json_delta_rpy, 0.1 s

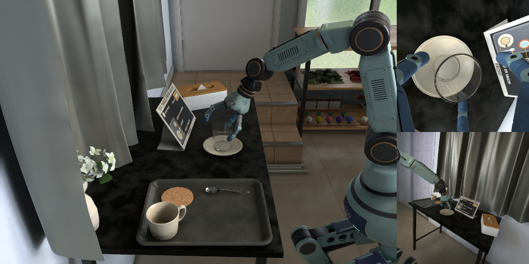R 483 -229 99, 49 -10 -86, 25 -93 25, 112, tips 0 -64 146, 55 32 146, -56 32 147. Base. Camera 719 912 725, -11 -87 -49, -99 15 -3

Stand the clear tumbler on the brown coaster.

{"arm": {"position": {"x": -0.3, "y": 0.0, "z": -10.1}, "grip": 0.75}}
